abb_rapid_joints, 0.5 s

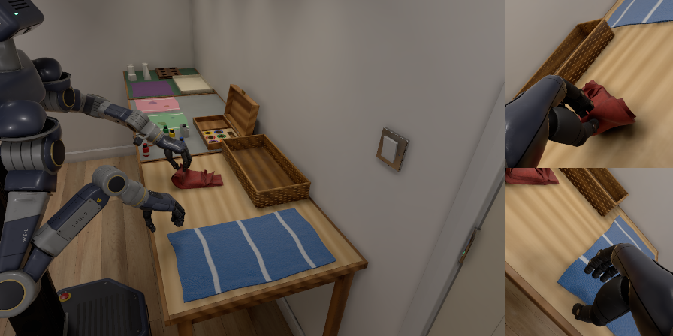R joints 107 39 -108 139 32 -79 13, 345 -207 857, 5 1 -100, 97 24 5, 50, tips 15 14 124, 21 79 125, 4 80 125, -12 80 121, -28 81 109. L joints 63 63 -104 119 29 -52 43, 460 116 846, 19 -9 -98, -88 42 -21, 4, tips 16 -40 123, 21 -58 126, 3 -58 125, -12 -53 122, -27 -55 109. Torso joints 517. Base. Camera 280 -1014 1507, 34 80 -50, 93 -37 4
T_ROB_R: MoveAbsJ [106.7,38.5,-108.3,139.0,32.4,-78.7,13.3], vmax, fine, tool0;
T_ROB_R: g_MoveTo 50.0;
T_ROB_R: Set_thumb [15.0,14.2,124.5];
T_ROB_R: Set_index [21.1,78.9,125.1];
T_ROB_R: Set_middle [3.8,79.6,124.9];
T_ROB_R: Set_ring [-12.4,79.9,121.3];
T_ROB_R: Set_little [-27.6,81.5,109.1];
T_ROB_L: MoveAbsJ [63.3,63.0,-103.7,118.6,29.3,-52.0,42.8], vmax, fine, tool0;
T_ROB_L: g_MoveTo 3.7;
T_ROB_L: Set_thumb [16.3,-39.5,122.9];
T_ROB_L: Set_index [21.2,-58.4,125.5];
T_ROB_L: Set_middle [3.5,-58.2,125.1];
T_ROB_L: Set_ring [-12.4,-53.0,121.9];
T_ROB_L: Set_little [-27.2,-55.0,109.2];
Set_torso [516.9];
Set_base [0.0,0.0,0.0];

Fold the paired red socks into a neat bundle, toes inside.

T_ROB_R: MoveAbsJ [106.7,38.5,-108.1,139.1,32.5,-78.9,13.3], vmax, fine, tool0;
T_ROB_R: Set_thumb [15.1,14.8,124.5];
T_ROB_R: Set_ring [-12.4,80.0,121.4];
T_ROB_R: Set_little [-27.5,81.7,109.1];
T_ROB_L: MoveAbsJ [40.9,69.5,-87.2,103.0,41.5,-73.8,53.8], vmax, fine, tool0;
T_ROB_L: g_MoveTo 0.0;
T_ROB_L: Set_thumb [17.1,-52.5,118.0];
T_ROB_L: Set_index [20.6,-48.9,122.3];
T_ROB_L: Set_middle [4.4,-53.2,123.1];
T_ROB_L: Set_ring [-12.4,-52.8,121.9];
T_ROB_L: Set_little [-27.2,-54.0,109.2];
